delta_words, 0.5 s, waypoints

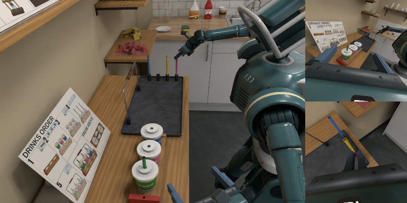R 118 653 1433, -59 72 36, 53 0 85, 11. L 75 497 383, -37 16 91, 92 0 38, 110. Base. Camera 827, -3 57 82, 100 5 0

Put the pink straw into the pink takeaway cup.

R left 5 up 55 near 21 tipaway 0 close 3 L right 0 B500500500
